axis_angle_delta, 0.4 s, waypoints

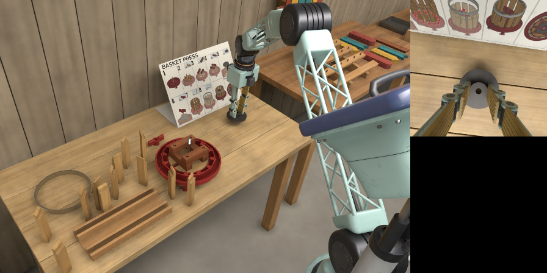R 867 -412 64, 1 0 -100, -1 -100 0, 39. Base. Camera -66 687 1096, 55 -53 -64, -66 -75 6

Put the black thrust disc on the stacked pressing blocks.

position: -4.0 13.5 7.7; rotation: 0.12 0.99 0.04 0.4; gripper: 0.0
base: 0.0 0.0 0.0
